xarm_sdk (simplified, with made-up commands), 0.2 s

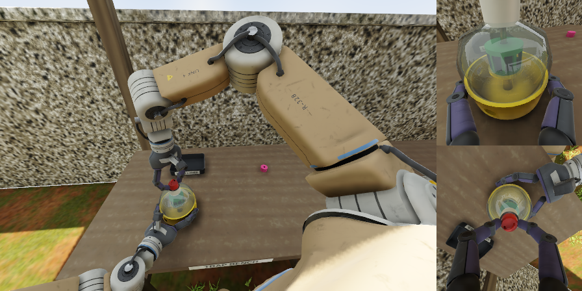R 435 -159 162, 0 0 -100, -5 100 0, 25, tips 0 -21 145, 0 21 146. L 426 -152 37, 55 -78 -29, -82 -58 0, 126, tips 0 67 147, 0 -75 145. Base. Head -41 35. Camera 93 -59 542, 62 -54 -58, -66 -75 0
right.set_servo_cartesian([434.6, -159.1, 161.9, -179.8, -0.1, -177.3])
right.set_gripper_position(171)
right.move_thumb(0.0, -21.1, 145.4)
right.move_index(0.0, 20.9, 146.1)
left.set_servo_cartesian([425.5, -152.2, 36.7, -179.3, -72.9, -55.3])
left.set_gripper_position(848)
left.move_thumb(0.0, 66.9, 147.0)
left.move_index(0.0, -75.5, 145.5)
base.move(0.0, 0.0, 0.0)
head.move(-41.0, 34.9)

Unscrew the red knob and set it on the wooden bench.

right.set_servo_cartesian([434.5, -158.3, 162.5, -179.9, -0.1, -147.7])
right.set_gripper_position(72)
right.move_thumb(0.0, -5.9, 139.6)
right.move_index(0.0, -2.6, 137.1)
left.set_servo_cartesian([425.7, -152.2, 36.6, -179.6, -72.9, -55.1])
left.set_gripper_position(746)
left.move_thumb(0.0, 48.7, 150.1)
left.move_index(0.0, -52.3, 152.1)
